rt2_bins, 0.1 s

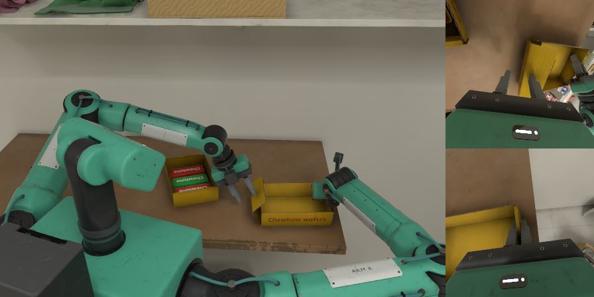R 699 -320 26, 64 25 -73, 37 -93 0, 7. L 573 -102 65, 15 -42 -90, 32 -84 44, 40. Base. Camera -427 -437 853, 80 32 -51, 37 -93 -2

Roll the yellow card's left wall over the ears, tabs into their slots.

0 128 128 128 128 128 128 237 131 121 127 124 127 128 162 128 128 128
